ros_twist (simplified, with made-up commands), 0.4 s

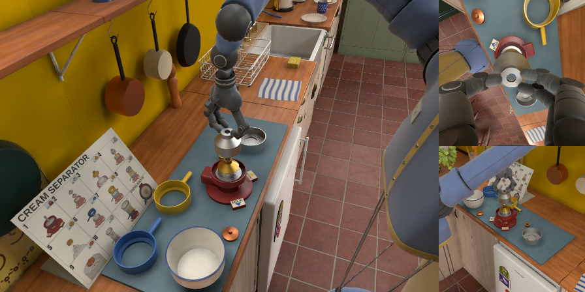R 647 -97 1185, 0 -1 -100, 89 -45 1, 29, tips 0 -29 159, 15 24 160, -15 22 160. Base. Camera 382 686 1819, 27 -72 -64, -95 -31 -5

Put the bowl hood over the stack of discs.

twist: {linear: {x: -0.003, y: 0.001, z: -0.020}, angular: {x: 0.00, y: 0.00, z: 0.00}}
gripper: {position: 0.015}
thumb: {thumb_x: 0.000, thumb_y: 0.000, thumb_z: 0.000}
index: {index_x: 0.000, index_y: 0.000, index_z: 0.000}
middle: {middle_x: 0.000, middle_y: 0.000, middle_z: 0.000}
cmd_vel: {linear: {x: 0.000, y: 0.000}, angular: {z: 0.000}}
